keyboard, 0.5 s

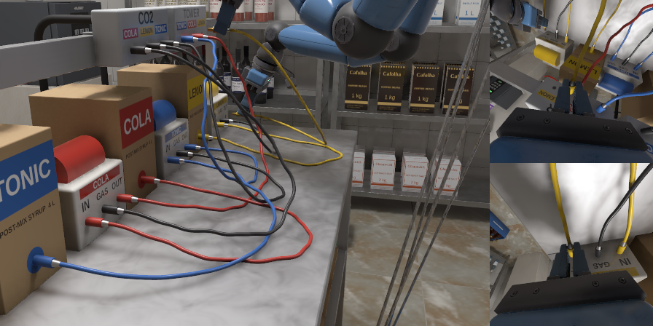R -1 306 1384, -39 91 11, -26 0 -97, 12. L -49 65 1152, -34 85 41, -25 34 -91, 12. Base. Camera 364, 0 31 95, 100 0 0

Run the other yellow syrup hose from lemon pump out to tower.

R> a26 f7 w2 x12 L> x12
